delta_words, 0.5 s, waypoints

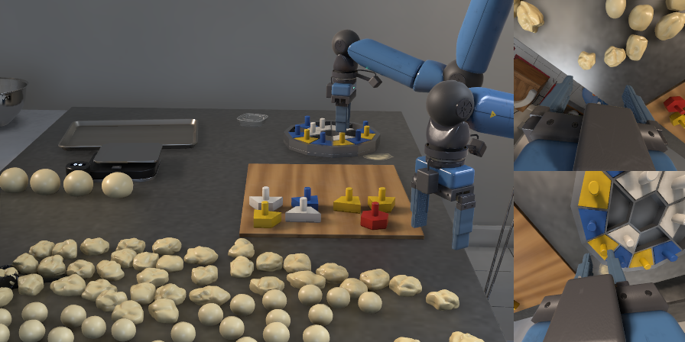R 233 561 1984, 0 100 0, 31 1 95, 30. L 312 522 1190, 0 100 0, -47 0 88, 94. Base. Camera 644, 0 33 94, 100 0 0

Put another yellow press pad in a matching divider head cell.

R left 13 up 2 near 185 ccw 15 L right 0 B500500500
